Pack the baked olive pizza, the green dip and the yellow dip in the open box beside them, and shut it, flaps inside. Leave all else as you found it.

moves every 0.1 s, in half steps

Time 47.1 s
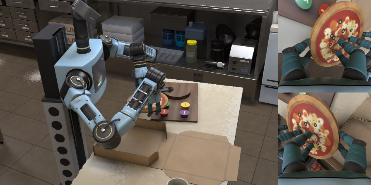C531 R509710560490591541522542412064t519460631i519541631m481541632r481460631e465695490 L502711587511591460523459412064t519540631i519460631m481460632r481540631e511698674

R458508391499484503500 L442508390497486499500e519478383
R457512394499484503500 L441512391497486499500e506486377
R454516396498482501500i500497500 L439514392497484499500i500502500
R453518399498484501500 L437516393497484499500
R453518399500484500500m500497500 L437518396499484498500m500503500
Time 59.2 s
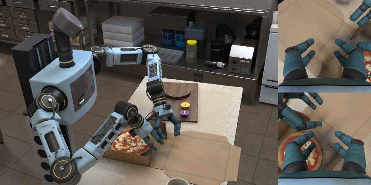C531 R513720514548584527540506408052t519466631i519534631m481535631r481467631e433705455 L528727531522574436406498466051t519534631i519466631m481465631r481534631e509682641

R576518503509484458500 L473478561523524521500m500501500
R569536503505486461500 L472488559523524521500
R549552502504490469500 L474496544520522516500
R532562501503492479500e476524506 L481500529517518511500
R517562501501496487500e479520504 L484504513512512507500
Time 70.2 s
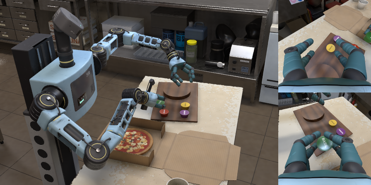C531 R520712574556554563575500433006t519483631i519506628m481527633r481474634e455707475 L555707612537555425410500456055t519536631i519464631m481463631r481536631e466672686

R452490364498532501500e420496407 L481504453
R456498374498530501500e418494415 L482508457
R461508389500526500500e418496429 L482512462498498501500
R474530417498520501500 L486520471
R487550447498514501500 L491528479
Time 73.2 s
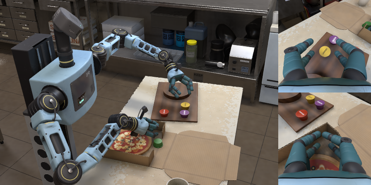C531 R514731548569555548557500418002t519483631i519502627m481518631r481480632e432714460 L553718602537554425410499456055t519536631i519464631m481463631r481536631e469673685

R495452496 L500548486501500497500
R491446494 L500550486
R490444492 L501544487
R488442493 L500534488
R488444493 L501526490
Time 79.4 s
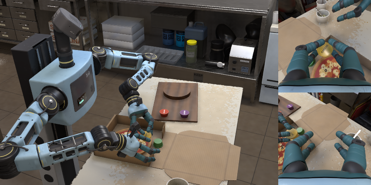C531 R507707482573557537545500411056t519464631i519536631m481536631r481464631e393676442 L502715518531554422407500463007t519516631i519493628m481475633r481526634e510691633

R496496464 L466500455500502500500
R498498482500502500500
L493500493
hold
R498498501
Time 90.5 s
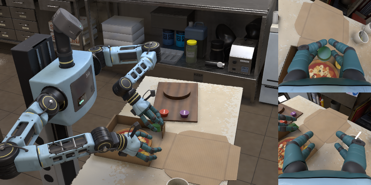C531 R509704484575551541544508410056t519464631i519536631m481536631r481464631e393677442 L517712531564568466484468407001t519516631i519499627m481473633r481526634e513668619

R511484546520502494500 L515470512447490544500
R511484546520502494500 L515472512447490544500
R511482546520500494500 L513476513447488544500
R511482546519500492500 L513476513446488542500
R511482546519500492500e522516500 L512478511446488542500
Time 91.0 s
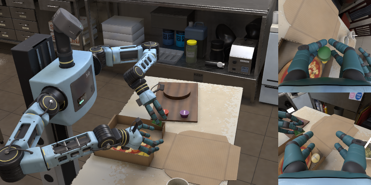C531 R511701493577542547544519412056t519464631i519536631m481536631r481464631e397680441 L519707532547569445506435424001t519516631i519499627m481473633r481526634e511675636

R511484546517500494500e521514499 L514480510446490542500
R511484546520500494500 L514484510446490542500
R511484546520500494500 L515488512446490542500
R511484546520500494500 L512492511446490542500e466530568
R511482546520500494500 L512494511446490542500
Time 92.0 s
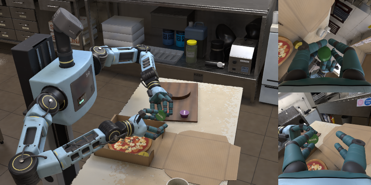C531 R516695511580523555545538419056t519464631i519536631m481536631r481464631e406689442 L524703534525536410560421486001t519516631i519499627m481473633r481526634e499689659

R510484544519500492500 L511508510446490542500
R510484544519500492500 L510510508446490542500
R511484543520500494500 L510512508446490542500
R510484541518500495500 L509512506450490540500
R510486537517502496500 L507510507455490537500
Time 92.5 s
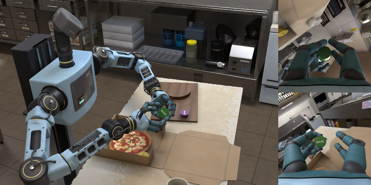C531 R519691519581512558547546425056t519464631i519536631m481536631r481464631e412698445 L527704536525509404580442515001t519516631i519499627m481473633r481526634e491701662

R506488532512502497500 L506508506465492530500
R503492522509502496500 L503506505474494522500
R502494513 L502502503484496513500
hold
hold
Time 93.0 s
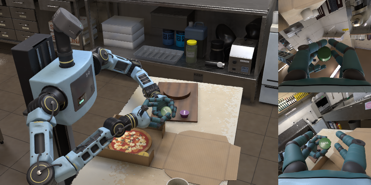C531 R520690523582507558547550427056t519464631i519536631m481536631r481464631e415704448 L528705536528496404587458527001t519516631i519499627m481473633r481526634e486711661

hold
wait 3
L497500499
L496500498
hold
hold
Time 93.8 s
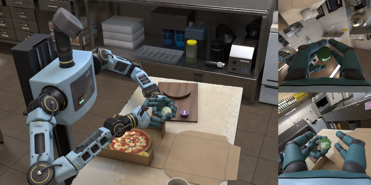C531 R520690523582507557547550427056t519464631i519536631m481536631r481464631e415704448 L528705536529496404587458528001t519516631i519499627m481473633r481526634e485711660

hold
L498498501
hold
R499502503
R504508509
R509516518
R518524527
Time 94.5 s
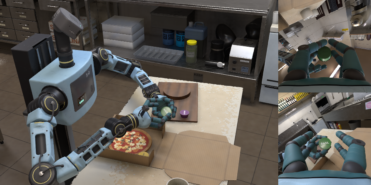C531 R521691525582507558547550427056t519464631i519536631m481536631r481464631e416706449 L528705536529496404587458528001t519516631i519499627m481473633r481526634e485711661

R521530532
R521528532
R516522528
R511516521
R506510513
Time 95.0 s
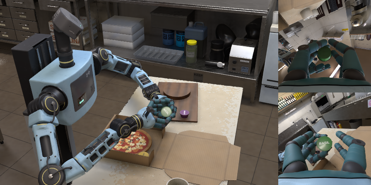C531 R525696530582507558547550427056t519464631i519536631m481536631r481464631e420713455 L528705536529496404587459528001t519516631i519499627m481473633r481526634e485711660

hold
R499502503
hold
hold
Rt500509500i500494500m500494500r500507500
Ri500497501m500497501r500504501
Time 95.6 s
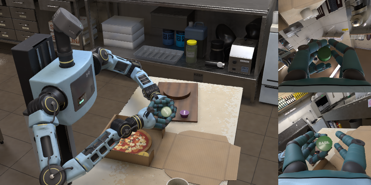C531 R525697531582507557547550427049t519469631i519534631m481534631r481466631e421714455 L528705536529496404587458528001t519516631i519499627m481473633r481526634e485711661

Rt500509500i500493499m500497501
Rt500508500i500493499m500497501r500503501
Rt500508500i500493499m500497501r500504501
Rt500508500i500494500m500496501r500504501
Ri500495500m500496501r500505501
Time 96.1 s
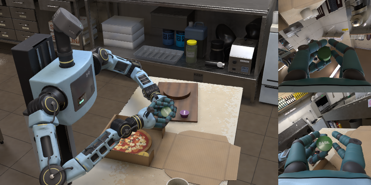C531 R525697531582507557547550427028t519481631i519525631m481529633r481471633e421714455 L528705536529496404587458528001t519516631i519499627m481473633r481526634e485711661

Ri500495500m500495501r500505500
Ri500495500m500495500r500507500
Ri500495500m500494500r500507499
Ri500495500m500493499
Ri500494499
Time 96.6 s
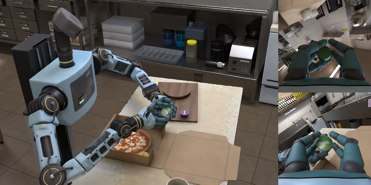C531 R525697531582507558547550427019t519483631i519518630m481526633r481473634e421714455 L528705536529496404587459528001t519516631i519499627m481473633r481526634e485711660

Ri500494499
Ri500494499
Ri500494499 Lm500493501r500507501
Ri500495499 Lm500492501r500508501
Lm500492501r500508501
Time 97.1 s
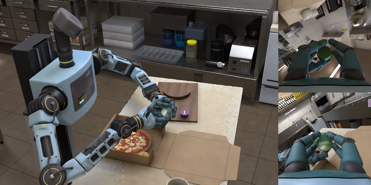C531 R525697531582507557547550427011t519483631i519510629m481526633r481473634e421714455 L528705536529496404587459528001t519516631i519499627m481468634r481531634e485711661

Lm500496499r500504499
Lm500497499r500503499
Lm500497499r500503499
Lm500497499r500503499
Lm500497499r500503499
Lm500497499r500503499
Lm500499499r500503499
Lm500500499r500501499
Lr500500499
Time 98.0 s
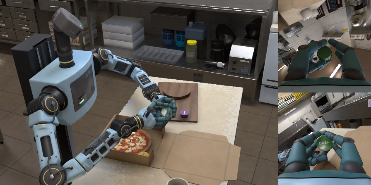C531 R525697531582507557547550427010t519483631i519509629m481526633r481473634e421714455 L528705536529496404587459528001t519516631i519499627m481462632r481538632e485711661

Lm500501499r500499499
Lm500501499r500499499
hold
R497496499 L496500505
R498494497 L496502512
R496488493 L493504526503498501500
R495484489 L490504540508496502500
R491484489498498501500 L495500554520494501500
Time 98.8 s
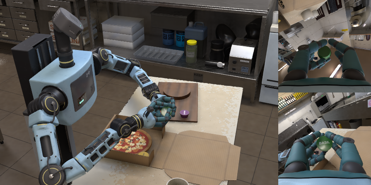C531 R525696530582507557547550427010t519483631i519509629m481526633r481473634e421712455 L527705539529497404587458528001t519516631i519499627m481463631r481537631e484710663

R490488492496498501500 L501500564532492501500
R486496500489498502500e499476484 L516500568547490495500
R484508508485498503500 L533500569558488491500
R481516515479498504500 L549504564566490483500
R480524520474496505500 L562508558569496474500
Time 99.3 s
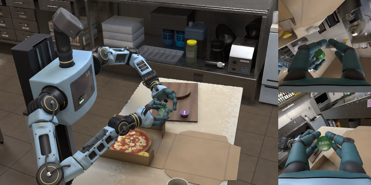C531 R523695529581511558547546425010t519483631i519509629m481526633r481473634e420709452 L530706551535521409584450521001t519516631i519499627m481463631r481537631e484695673

R478526524473496506500 L568514546569504467500
R476530525470494505500 L572516537567512461500
R474530526468496506500 L574516526563520457500
R474532526468496506500 L574514514558526453500
R475532528468496506500 L572510503551534450500
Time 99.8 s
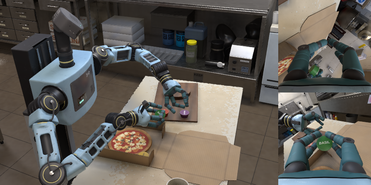C531 R518702535578527556548531418010t519483631i519509629m481526633r481473634e423708452 L546711560540551424566426485001t519516631i519499627m481463631r481537631e490690670

R475530528468494506500 L572506493544540447500e543500455
R475530528469494508500 L569502486539546446500
R475530528471496507500 L570500478534548447500
R476528525473496506500 L565498475532550446500
R479524523474496505500 L561496472530550444500
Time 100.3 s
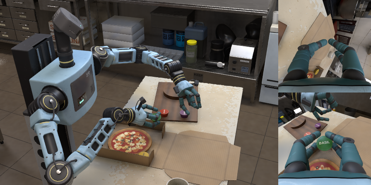C531 R514709540575541551549516415010t519483631i519509629m481526633r481473634e427709454 L560712557537558427527418449001t519516631i519499627m481463631r481537631e498690660

R483520518479496504500 L554496469528552444500
R485516517483498504500 L549496468525552443500
R487514513486498504500 L545496466522552443500
R487512513488498503500 L541496464521552441500
R488510510488498503500e518494505 L541494464521552441500
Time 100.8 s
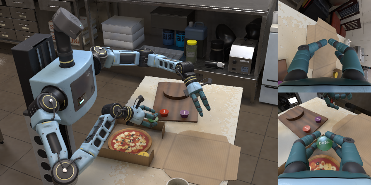C531 R511712543573549547551507414010t519483631i519509629m481526633r481473634e431709456 L570711551532557425476428435001t519516631i519499627m481463631r481537631e504691650

R488512510488498503500 L538494463521552441500
R489510509489498502500 L537496466519550445500
R491508508489498502500 L532496469518544450500
R493508507 L525496476513536461500
R494506506494500502500 L517496482509526470500
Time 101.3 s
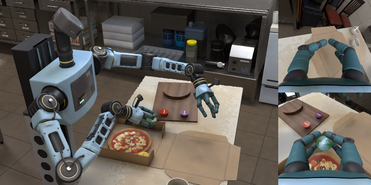C531 R510715545572554544552501414010t519483631i519509629m481526633r481473634e434709458 L578711544527556422434452442001t519516631i519499627m481463631r481537631e508691640

hold
L504498495503506491500
L499498498
hold
R497498499
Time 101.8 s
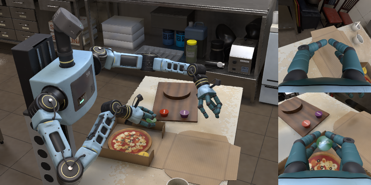C531 R510715545572555543551500414010t519483631i519509629m481526633r481473634e435709458 L579710543527556422426459446001t519516631i519499627m481463631r481537631e509691637

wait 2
R501506502
R504516502
R508532505
R510544508
R513554508
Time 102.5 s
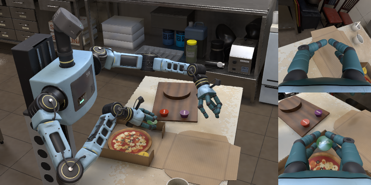C531 R511719546572555543551500414010t519483631i519509629m481526633r481473634e434711459 L579710543527556422427459446001t519516631i519499627m481463631r481537631e509691637

R513556508500498500500
R509554506
R505546504e491512504
R502540503e492510503
R501532502e494508502
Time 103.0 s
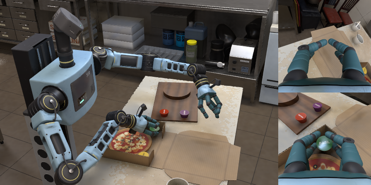C531 R513729547571555544552500415010t519483631i519509629m481526633r481473634e432714461 L579710543527556422427459446001t519516631i519499627m481463631r481537631e509691637

R501524502e495506503
R500516500e497504502
hold
R498504501
hold
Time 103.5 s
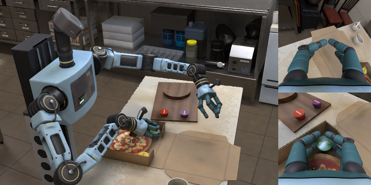C531 R513733547571555544552500415010t519483631i519509629m481526633r481473634e431715461 L579710543527556422427459446001t519516631i519499627m481463631r481537631e509691637

hold
hold
Ri500495498m500507500r500493500
hold
Ri500495499m500508501r500492501
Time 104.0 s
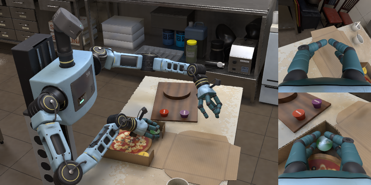C531 R513733547571555544552500415007t519483631i519506628m481530633r481469634e432715461 L579710543527556422427459446001t519516631i519499627m481463631r481537631e509691637

Ri500496499m500505499r500495499
hold
Rm500503499r500497499
Rm500501499r500499499
Ri500499500r500500499
Rm500500499
Rm500499499r500501499
Rr500502499
hold
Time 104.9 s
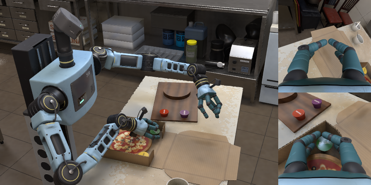C531 R513733547571555544552500415002t519483631i519501627m481534631r481466631e432715461 L579710543527556422427459446001t519516631i519499627m481463631r481537631e509691637

hold
R497490499
R496476498
R493452497
R490430495
R485410491e522466486
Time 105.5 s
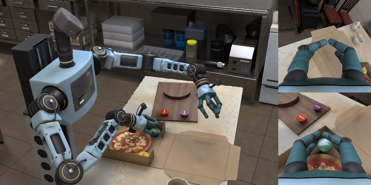C531 R513725547571555544552500415002t519483631i519501627m481534631r481466631e433714460 L579710543527556422427459446001t519516631i519499627m481463631r481537631e509691637

R482400490e525460484
R482410490e523462485
R486428493e520470490
R490456495
hold
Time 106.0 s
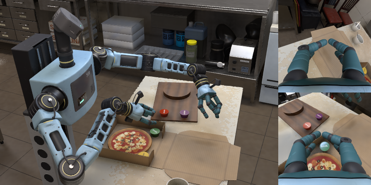C531 R510711545571555544552500415002t519483631i519501627m481534631r481466631e437707458 L579710543527556422427459446001t519516631i519499627m481463631r481537631e509691637

hold
hold
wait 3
R508498490502502499500t500484500i500531504m500499500r500501500 L499498498t500517500i500468504m500504500r500496500
R520498480504502502500t500477500i500537505m500506500r500494500 L501498497t500524499i500463504m500497500r500503500
R540498459508504505500i500533503 L503498493500502500500t500520499i500467502
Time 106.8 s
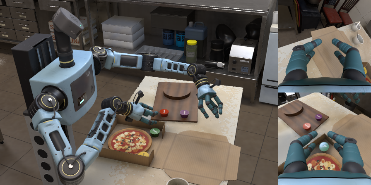C531 R511710544571555544552501414036t519470632i519522631m481535631r481466631e437706457 L579710543527556422426459446036t519530632i519478631m481464631r481536631e509691637

R558500443510504508500i500518500 L505500492i500482500
R578500425513506508500r500497500 L506500491500504500500
R591500412514508510500e494478483 L507500488499504498500
R600500404517508511500e501476487 L508500487499504498500
R602498400518510512500 L508500487500504500500
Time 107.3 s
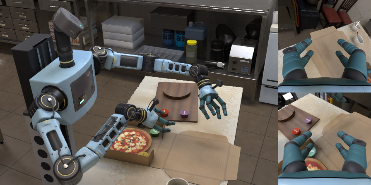C531 R526711530569556546548512413063t519460631i519540631m481540631r481460631e435703454 L581711541525556421425459448063t519540631i519460631m481460631r481540631e510691634

R602498397518510512500 L508500487500504500500
R602498397518510512500 L508498487500506500500
R602500400517510511500 L508498487
R602498400517510511500 L508498487500504500500
R602500400517510511500 L507500488500504500500
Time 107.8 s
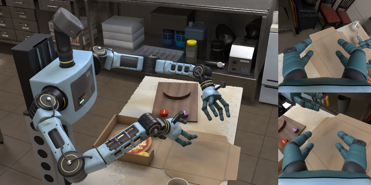C531 R545711512567556548542525413064t519460631i519540631m481540631r481460631e441700456 L583711538522556420424459450064t519540631i519460631m481460631r481540631e511690629

R602500400517510511500 L507500488500504500500
R596502409515510512500 L508500490500504500500
R585500418514508510500 L508500490
R565500438510506508500
R544500457506506506500 L501498494501502497500
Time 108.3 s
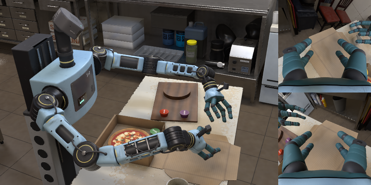C531 R565711492565556552535539415064t519460631i519540631m481540631r481460631e454695465 L585711536520556420422459452064t519540631i519460631m481460631r481540631e511689624

R524500477
hold
R503498498500502500500 L498498501500500500500
hold
hold
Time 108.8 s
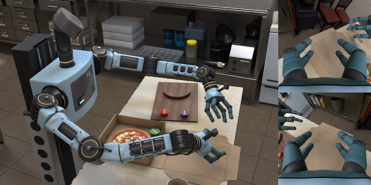C531 R569711489565556551532541415064t519460631i519540631m481540631r481460631e457693468 L585711535520556420422460452064t519540631i519460631m481460631r481540631e511689623

hold
B503498500
B513494500
R497500499 B526488501
B536483502
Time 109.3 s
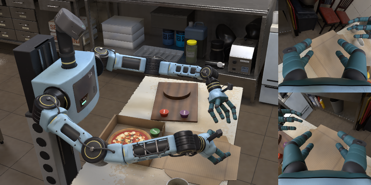C531 R574711485565556551533540414064t519460631i519540631m481540631r481460631e462693464 L590711531520556420422460452064t519540631i519460631m481460631r481540631e515689619

B538482502
B534484501
B524489501
hold
hold
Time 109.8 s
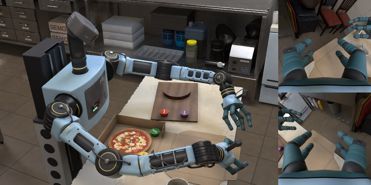C531 R585712475565556552533541415064t519460631i519540631m481540631r481460631e473693453 L601711521520556420422459452064t519540631i519460631m481460631r481540631e526689609

hold
hold
hold
L501502497
hold
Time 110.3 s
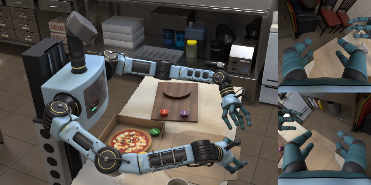C531 R585711475565556552533541415064t519460631i519540631m481540631r481460631e473693453 L601711521520556420422459452064t519540631i519460631m481460631r481540631e526689609

hold
hold
hold
R498500501 L497500499
R498510501 L497510499
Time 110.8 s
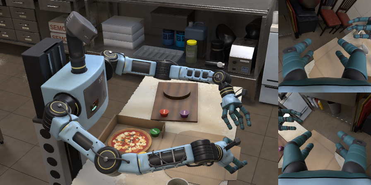C531 R584711475565556552533541415064t519460631i519540631m481540631r481460631e473693453 L601711522520556420422459452064t519540631i519460631m481460631r481540631e526689609

R498524501 L496524501
R498548501 L498548501
R498568501 L498568501
R498586501 L499584498
R499592503 L496592498
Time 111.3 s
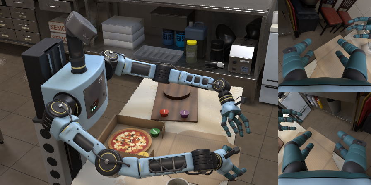C531 R585723475565556552533541415064t519460631i519540631m481540631r481460631e473697455 L601723521520556420422459452064t519540631i519460631m481460631r481540631e525693608

R501586504 L495586496
R501574509 L494574494
R502554513 L492556488
R502538518 L490538485
R503522522 L489522479
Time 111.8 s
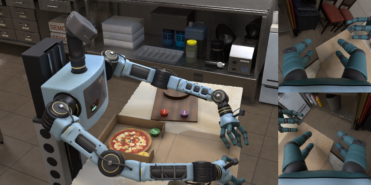C531 R586735477565556552533541415064t519460631i519540631m481540631r481460631e474701460 L600736519520556420422459452064t519540631i519460631m481460631r481540631e523698604

R506510527 L489510476
R506504527 L488504474
R506500527 L488500474
R504498521 L490498480
R501496516 L491496487
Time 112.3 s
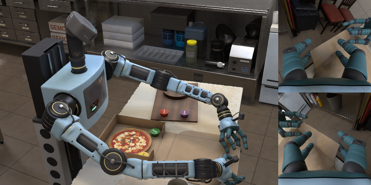C531 R587737482565556552533541415064t519460631i519540631m481540631r481460631e475702462 L598737515520556420422459452064t519540631i519460631m481460631r481540631e523698601

R499492510 L493490493
R497484507 L495484496
R496472505 L494470499
R495458503 L496458501m500501500
R494442502504500499500 L492442503497502502500
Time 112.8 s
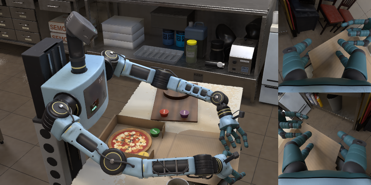C531 R587732483565556552533541415064t519460631i519540631m481541631r481460631e475701461 L598732514520556420422459452064t519540631i519460631m481459631r481540631e524697602

R491430501507500500500 L491430504493502504500
R487418502514498500500e499478479 L487418506488502508500
R482410502519496500500m500498500e497476478 L485410510484504513500
R479404501524494501500m500499500 L482404512482504516500
R474402500527494501500 L479402516480506518500
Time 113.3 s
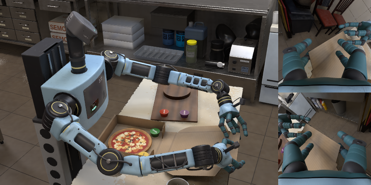C531 R585716483564550558534550420064t519460631i519540631m481540631r481460631e474697457 L596716515515550415425450457064t519540631i519460631m481459631r481540631e525694606

R471400502527492501500 L475400516479508519500
R468402502527492501500 L473402518479510519500
R466410503524490501500 L473410518481510515500
R469420504523490502500 L474420515484510513500
R473436503517492501500 L478436514488508510500
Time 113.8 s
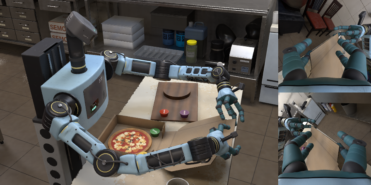C531 R579698484560540569537563432064t519460631i519540631m481540631r481460631e472695453 L591698518505540409429437468064t519540631i519460631m481460631r481540631e526690611

R481454503513494501500 L482454509491506508500
R487472502 L487472506
L492486503
R496494501
hold
hold
